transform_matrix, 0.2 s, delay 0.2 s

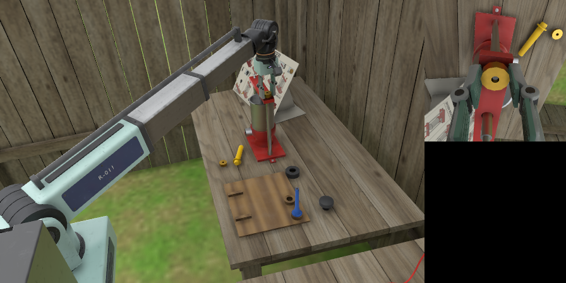R 578 -691 289, 0 0 -100, -17 98 0, 31. Base. Camera -570 -367 936, 82 -7 -57, -17 -98 -13
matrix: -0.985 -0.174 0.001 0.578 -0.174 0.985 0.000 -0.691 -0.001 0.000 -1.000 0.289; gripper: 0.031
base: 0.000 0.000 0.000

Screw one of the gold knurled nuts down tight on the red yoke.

matrix: -0.530 0.848 0.001 0.578 0.848 0.530 -0.001 -0.691 -0.001 0.000 -1.000 0.289; gripper: 0.001
